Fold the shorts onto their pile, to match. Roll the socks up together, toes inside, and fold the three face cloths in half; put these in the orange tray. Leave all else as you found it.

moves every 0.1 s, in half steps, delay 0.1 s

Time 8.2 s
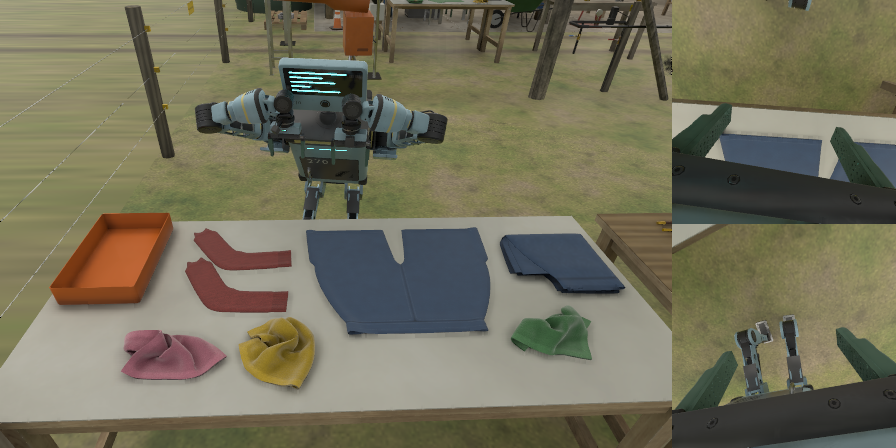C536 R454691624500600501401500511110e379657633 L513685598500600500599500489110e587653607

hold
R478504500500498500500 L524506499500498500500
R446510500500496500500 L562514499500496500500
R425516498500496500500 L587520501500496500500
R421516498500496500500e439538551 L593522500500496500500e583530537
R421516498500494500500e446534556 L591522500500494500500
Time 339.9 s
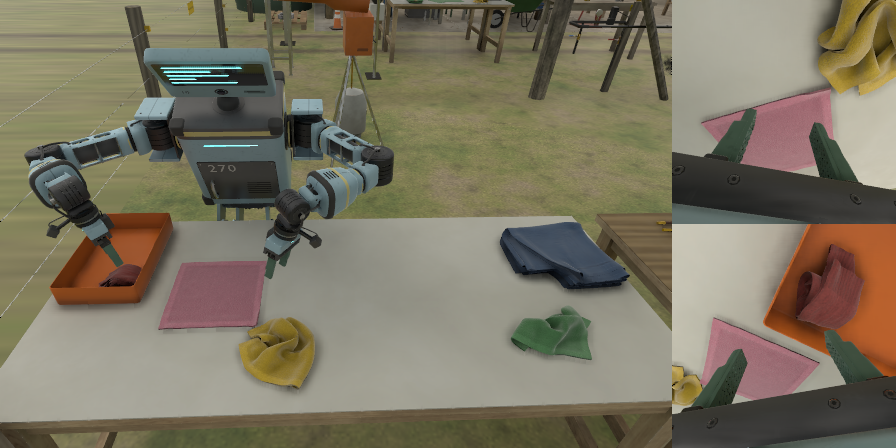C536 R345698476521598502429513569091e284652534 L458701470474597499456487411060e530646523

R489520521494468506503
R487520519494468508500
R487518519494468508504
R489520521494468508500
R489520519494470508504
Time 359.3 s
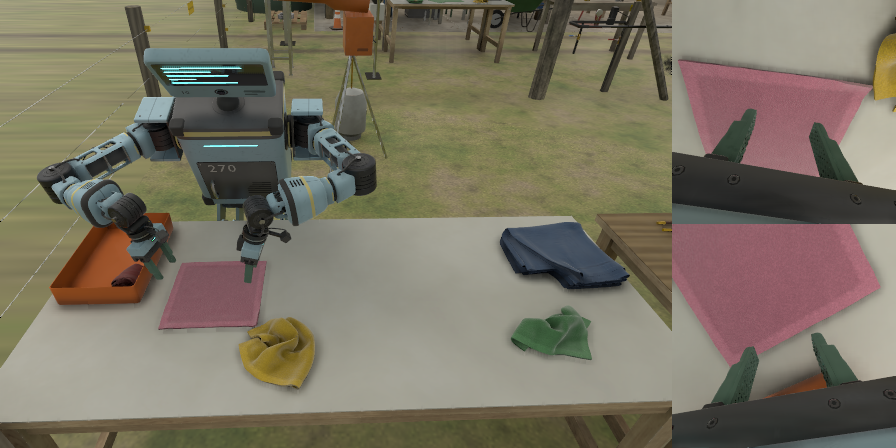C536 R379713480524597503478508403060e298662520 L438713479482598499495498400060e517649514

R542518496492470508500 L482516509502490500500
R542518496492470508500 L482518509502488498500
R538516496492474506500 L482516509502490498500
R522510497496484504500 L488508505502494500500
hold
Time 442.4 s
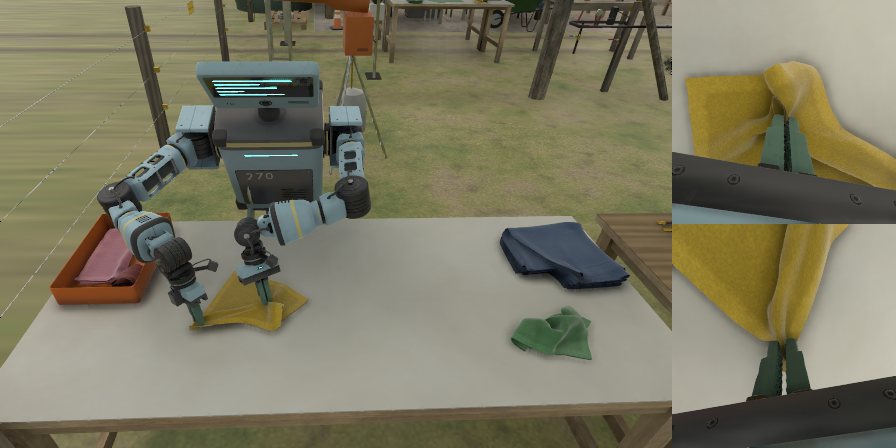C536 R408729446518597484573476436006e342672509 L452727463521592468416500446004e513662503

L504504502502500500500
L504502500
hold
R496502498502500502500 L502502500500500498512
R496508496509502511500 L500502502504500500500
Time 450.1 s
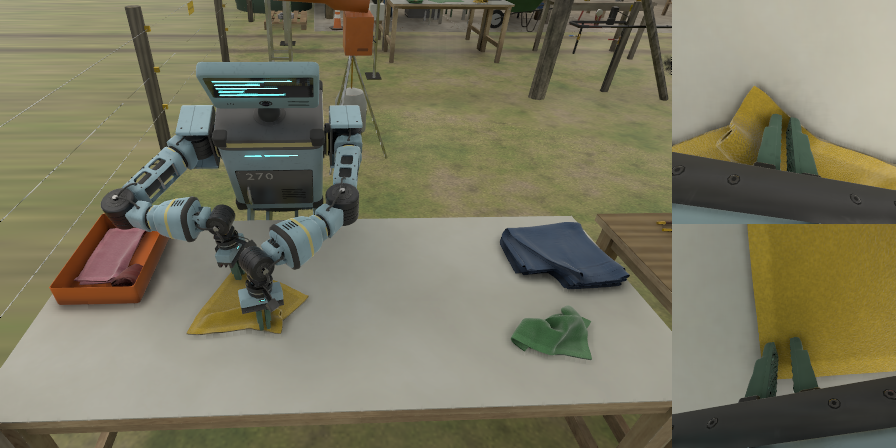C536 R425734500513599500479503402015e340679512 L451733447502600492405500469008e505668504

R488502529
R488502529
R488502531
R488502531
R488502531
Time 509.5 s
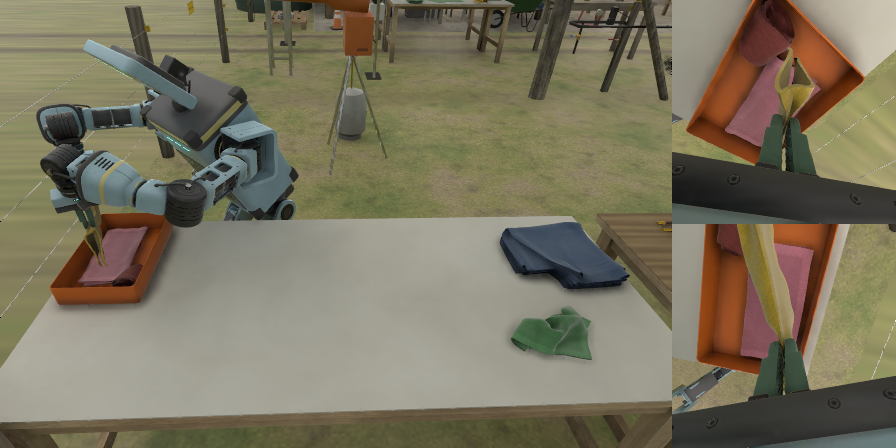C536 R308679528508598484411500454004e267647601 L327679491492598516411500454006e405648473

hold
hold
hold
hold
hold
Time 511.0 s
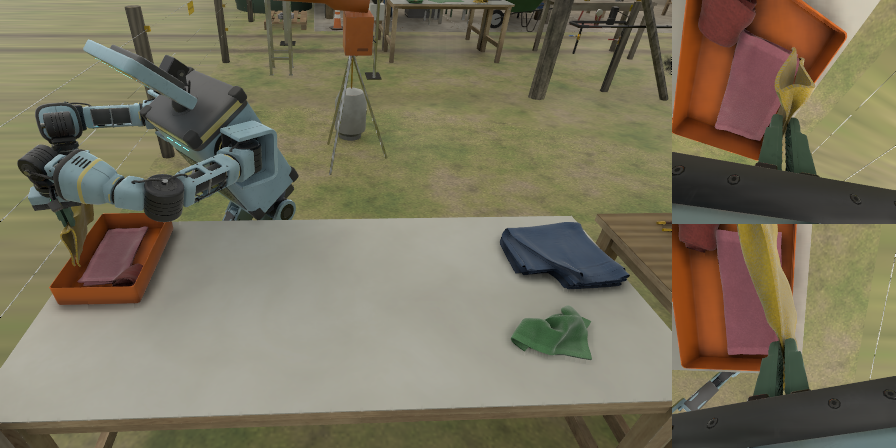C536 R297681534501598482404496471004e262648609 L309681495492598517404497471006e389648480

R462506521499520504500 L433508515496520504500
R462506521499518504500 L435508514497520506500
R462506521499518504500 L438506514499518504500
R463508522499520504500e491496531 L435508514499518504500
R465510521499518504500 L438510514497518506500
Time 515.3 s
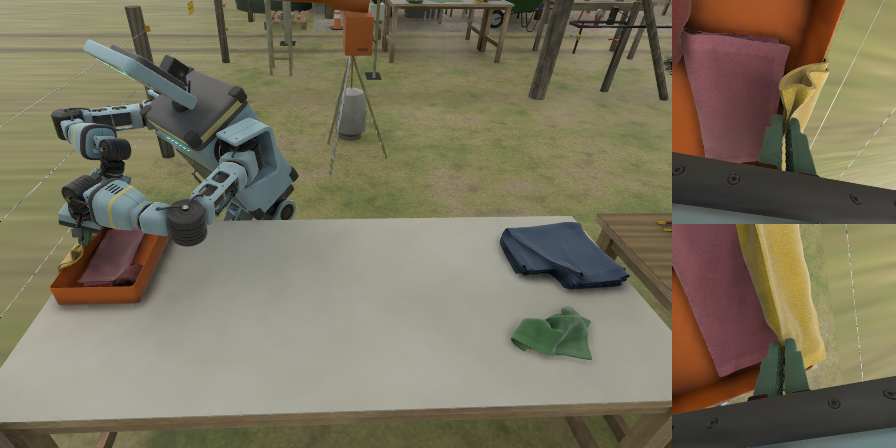C536 R308703543468593481406466496004e265651602 L310703502466593516406466496006e403664474

R528522500 L528522500
R534528500 L534528500
R533526502 L533526502
R533526502 L531526503
R531526503 L531526503
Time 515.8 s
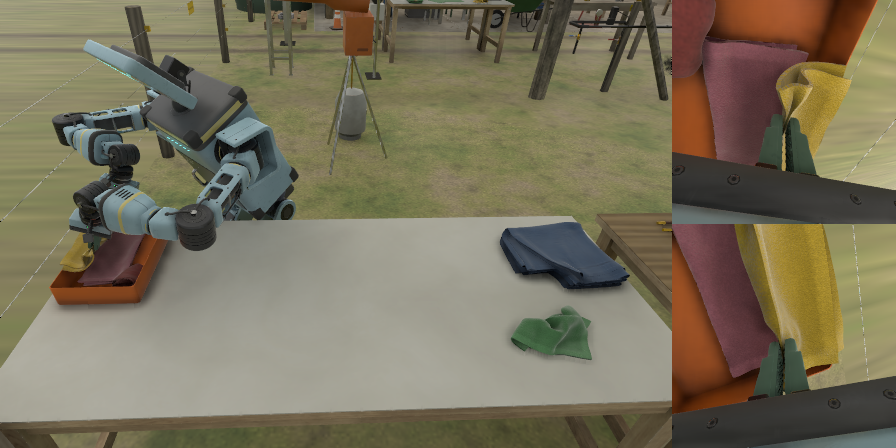C536 R315708544467593481406466496004e268654597 L317708502465593516406466496006e410667472

R530526502 L530524502499500499500
R525522500500500500500 L525522500500500497500
R521520502500500497500 L523520500
R521522502 L521520502500500497500
R523522500500500497500 L521522502
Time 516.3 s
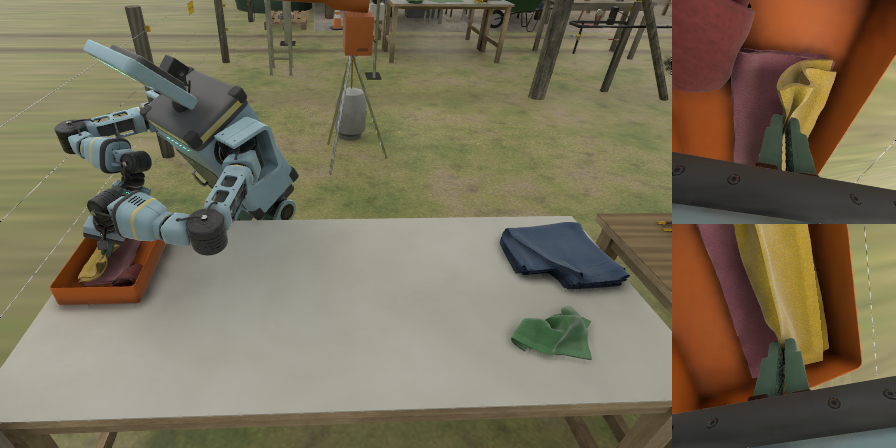C536 R323715544469593481406467496004e272659591 L325715502467593516406468496006e417670472

R520520500500500497500 L520522500500500497500
R508524500501500496500 L508524500e503502500
R497528500501500496500 L497528500500502497500
R490530501499500496500e491512514 L492530500500502494500
R492528500499500496500 L492528500
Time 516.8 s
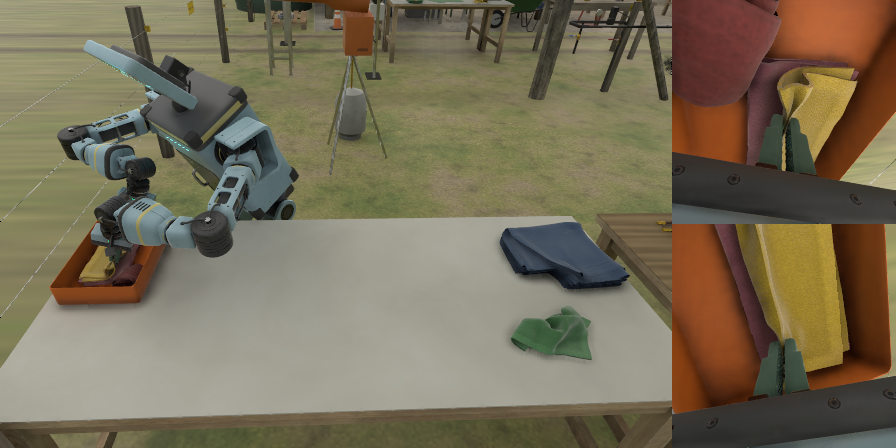C536 R326721544472594482405470496004e273663591 L328721502470594516405470496006e419671472

R494518500 L494518500
L499508499500500500500
hold
hold
R510498499500500497500 L510498501500500497500
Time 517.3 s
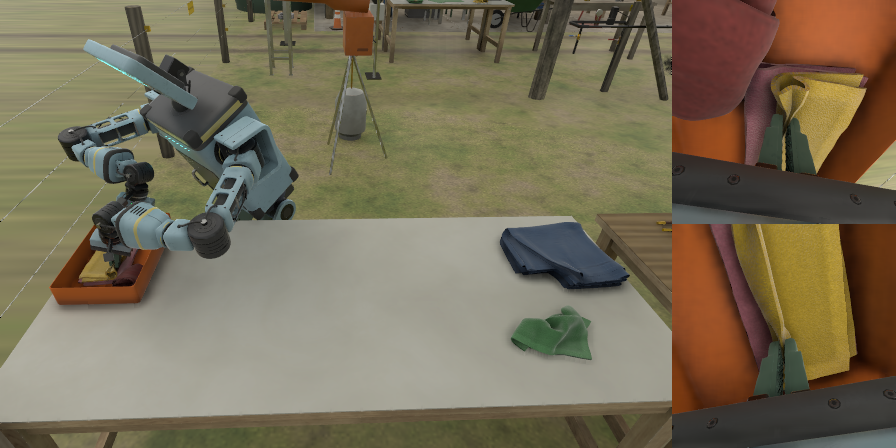C536 R324725544473595481404472496004e272665593 L326725502472595516404472496006e417673472

R520498500501500496510 L518498502500500494510
R516498501 L516498501500500497509
R506498500500500497522 L508498500500500497524
R503498500 L503498500
R503498500500500497503 L501496501500500497526
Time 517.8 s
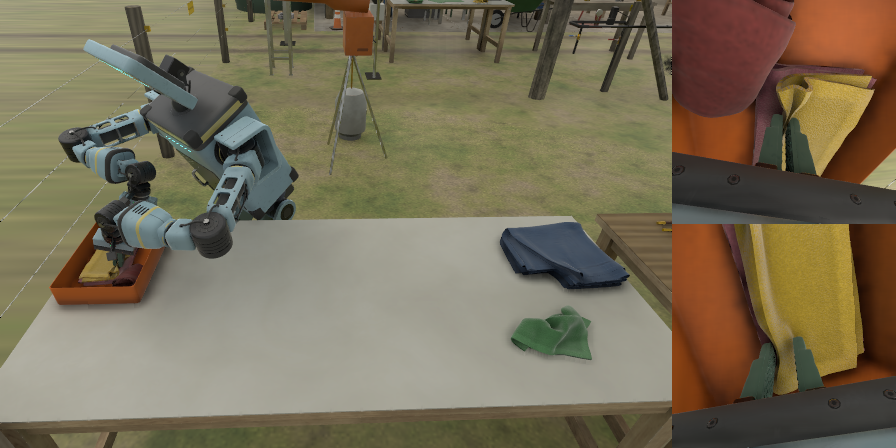C536 R327725544476595482403475495030e273666592 L329725502475595516403475495006e418672472

R508498500500500494500 L510496504500500494500
R517498500500500492500 L517496506501500490521
R521496502500500489500 L520498509500500489500
R521496502500500489500 L520498509500500489500
R520498500500500489500 L520498509501500490500
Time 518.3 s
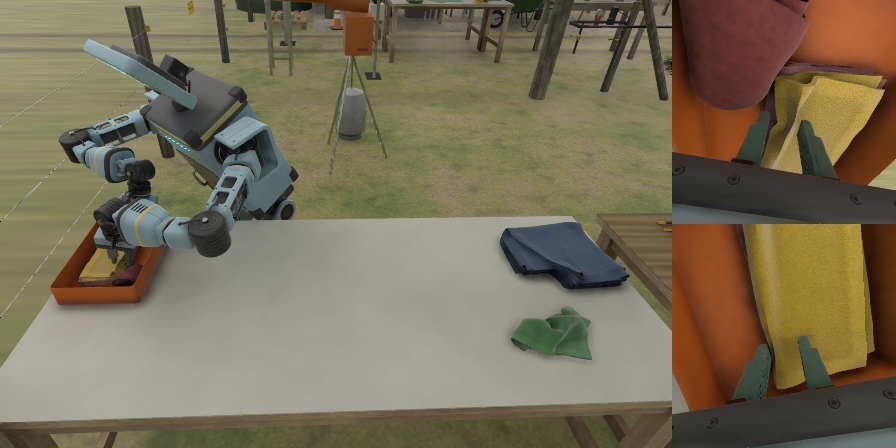C536 R331724544482597482402481495032e273667592 L332724504481597516402481495032e417671472

R520494500500500489508 L520492506501500490507
R511472503501500490500 L513472501500500489500
R504450507501500490509 L504450496500500489505
R501440507500500489500 L501440493500500489500
R501440507500500489506e486468514 L501440493501500490506
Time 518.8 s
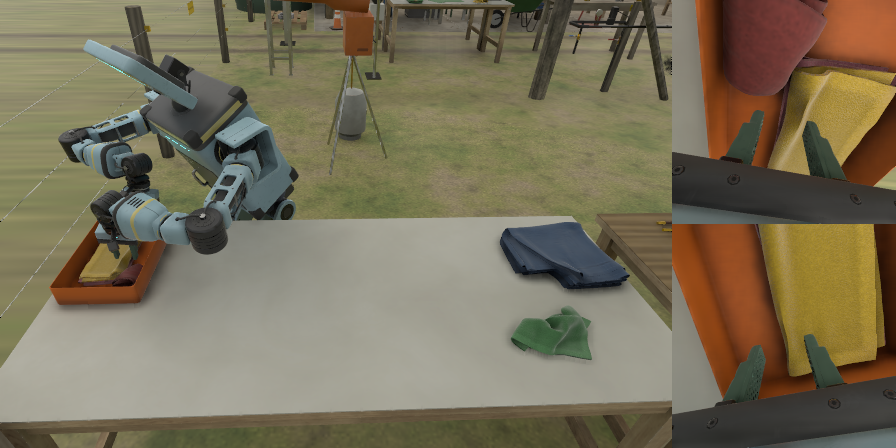C536 R334718545492598482400491496044e272666594 L336718504490598517401491495044e415668472

R500440508501500490500 L501440493501500490500
R501444507500498492500 L501444493501500490500
R501466504500500494500 L500466497501500493500
L500490500500500497500
hold
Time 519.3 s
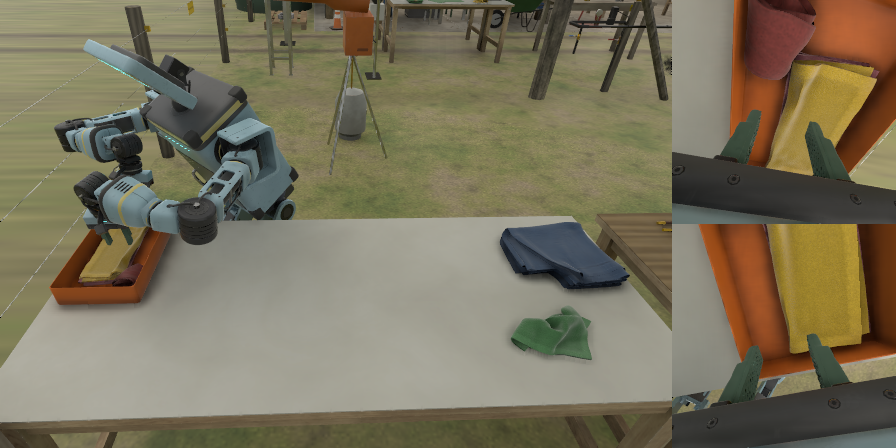C536 R335703547501598482400500495050e269659597 L337703503499598518400500495050e411661472

hold
B500500501
B499502506
B497506515
L501500499 B494511526
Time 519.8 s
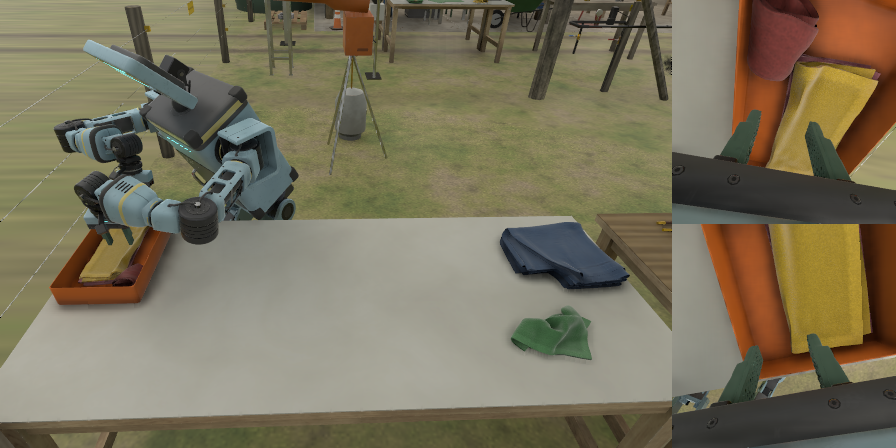C536 R336703546501598483400500494050e269659596 L338703502499599517400500494050e412661472

B492515537
B489518547
B487521556
B486523562
B485525568
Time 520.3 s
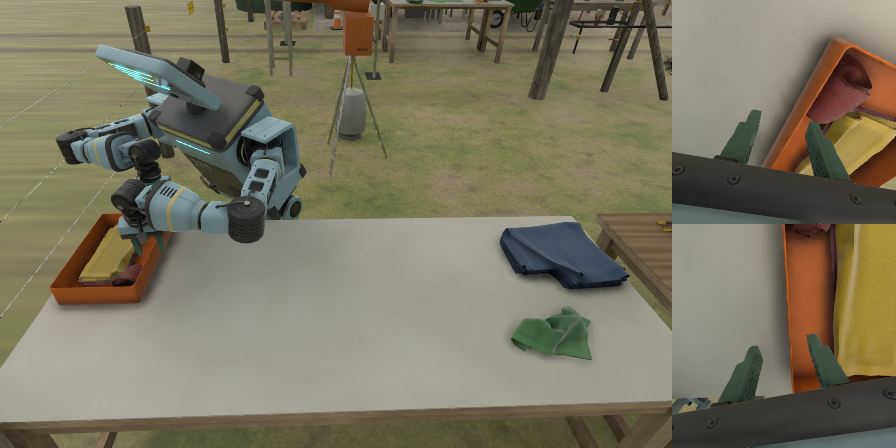C536 R362703533504598483403500475050e287659568 L373703490496599517403500475050e452661475

B483527573
B482529577
B482529578
B482529578
B482528576
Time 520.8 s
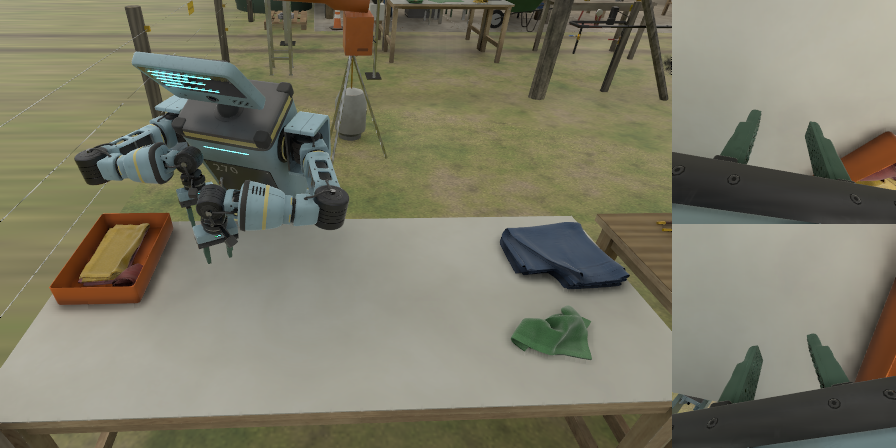C536 R399703524508599485413500451050e314659541 L421703485491598515413500450050e496661489

B483527572
B484525567
B486523561
B488520553
B491516544
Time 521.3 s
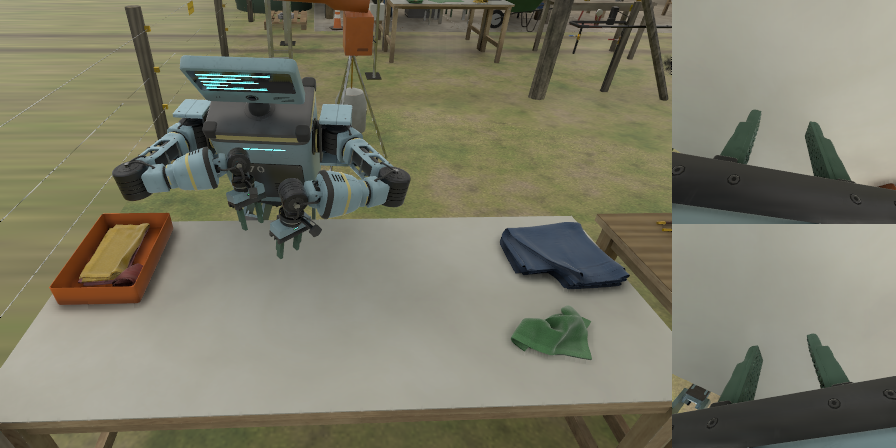C536 R437703525512599487429500430050e352659520 L468703494488598512429500430050e541661518

B493513534
B495509524
B497505513
hold
B500502500
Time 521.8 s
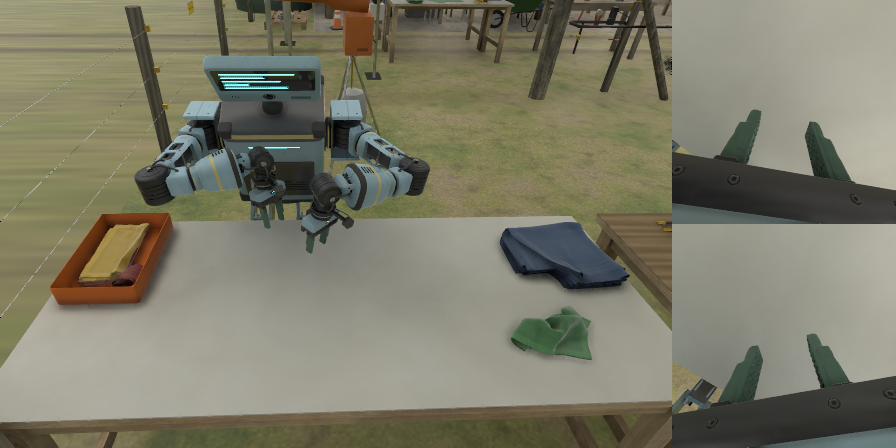C536 R451703528513598489436500423050e370659513 L485703500486598511436500423050e558661534

B501504500
B501506500
B500508500
B500511500
B501513500
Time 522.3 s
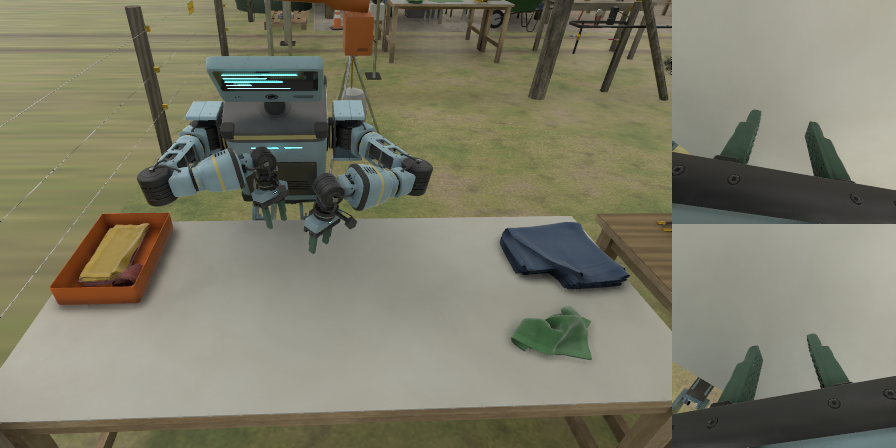C536 R454703528513598489436500423050e372659513 L488703500487598511436500423050e560661533

B501515500
B501517500
B501519500
B502521500
B502523500
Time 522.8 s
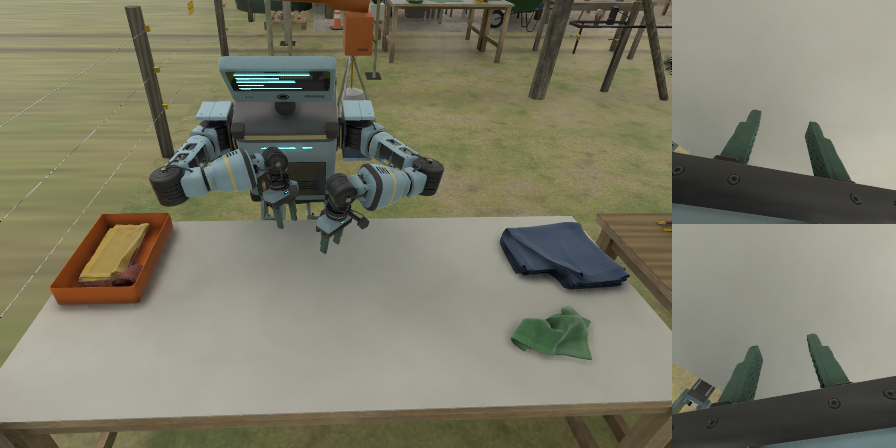C536 R463703528513598489436500423050e381659513 L497703500487599511436500423050e569661533

B502524500
B502526500
B502528500
B502529500
B502530499
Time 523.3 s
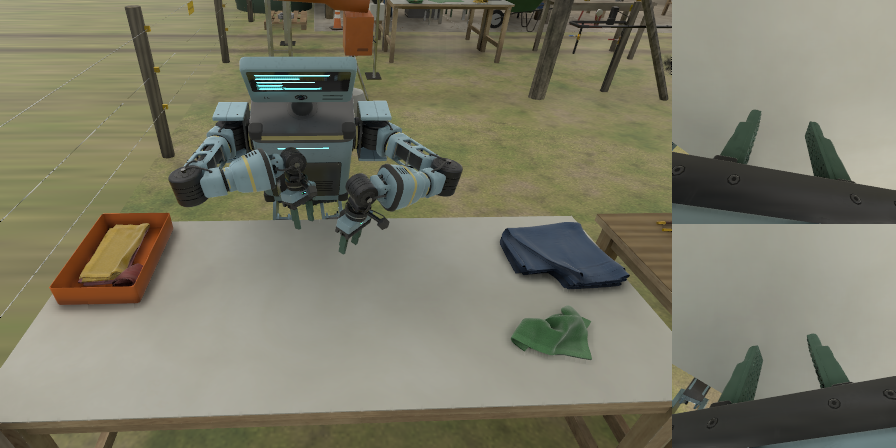C536 R479703528513598489436500423050e398659513 L513703499487598511436500423050e586661533

B502532499
B502534500
B502535500
B503535500
B503536500
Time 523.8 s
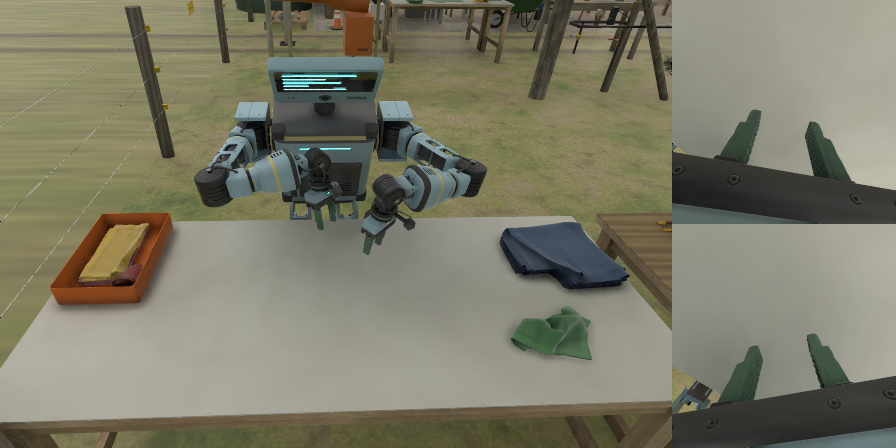C536 R498703527513598489436500424050e417659512 L532703499487598511436500423050e605661532

B503537500
B503538499
B503539499
B502539500
B502539500
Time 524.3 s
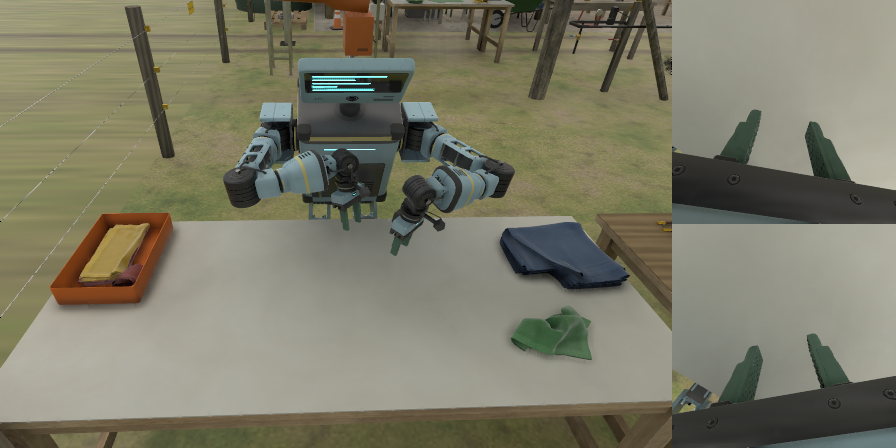C536 R519703527513598489435500424050e438659512 L553703498487598511436500423050e626661532

B503540500
B503540500
B503540500
B503540500
B503540499
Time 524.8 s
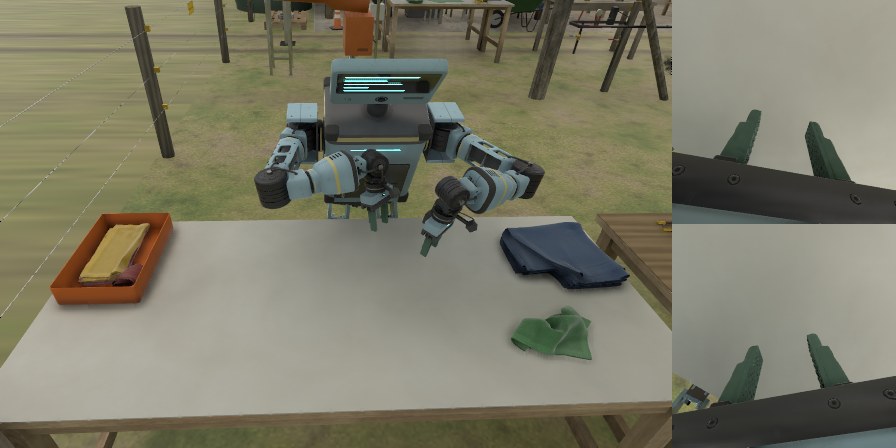C536 R539703526513598489435500424050e455659512 L573703498487598511436500423050e644661531

B503539499
B503538500
B503538500
B502537500
B502537500
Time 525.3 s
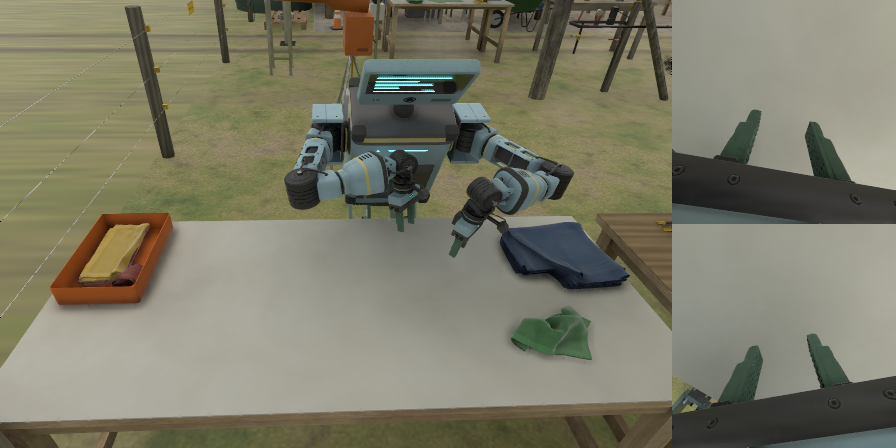C536 R560703525513598489435500424050e477659511 L594703497487598511436500423050e665661530

B502536500
B503534499
B503533500
B502532500
B502531500
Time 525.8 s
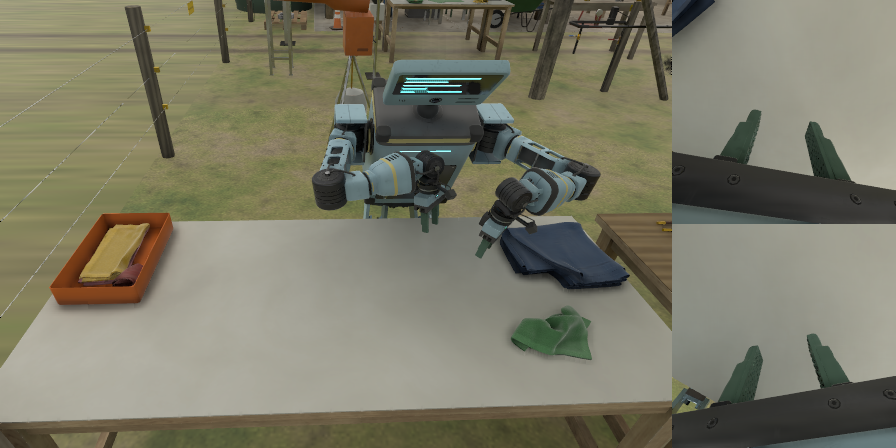C536 R579703525513598489435500424050e496659511 L613703496487598511436500423050e684661530

B502530500
B502528500
B502526499
B502524499
B502522500
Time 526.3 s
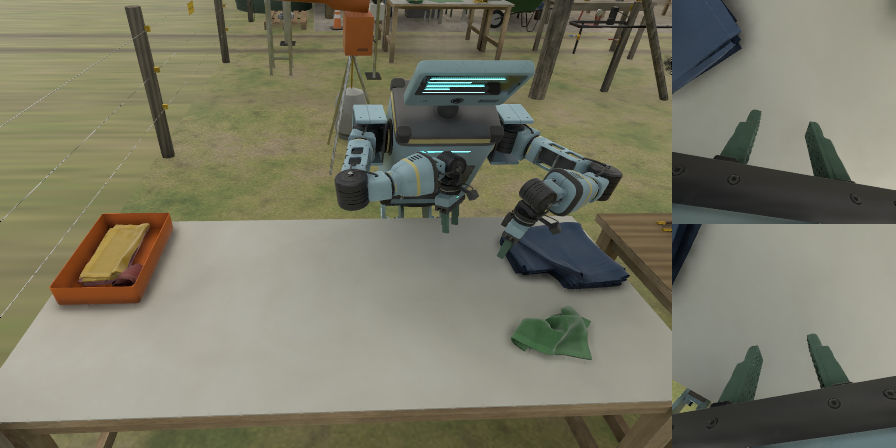C536 R596703525513598489435500424050e515659510 L630703496487598511436500424050e703661529

B501521500
B501519500
B501517500
B501515500
B501513500
